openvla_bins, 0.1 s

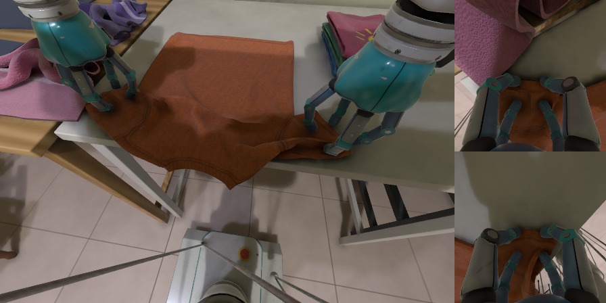R 167 -31 268, -1 54 84, -42 76 -49, 46, tips 0 -29 123, 29 0 123, 0 30 123, -29 0 123. L -217 -107 321, -1 54 84, -15 -83 53, 46, tips 0 29 123, 29 0 123, 0 -30 123, -29 0 123. Base. Head 9 57. Camera 227, 0 -54 -84

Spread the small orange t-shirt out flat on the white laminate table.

128 128 128 128 128 128 76 128 129 128 127 128 128 128 128 128 129 128 128 128 128 128 128 128 128 75 128 128 128 127 128 128 128 129 128 129 128 128 128 128 128 128 128
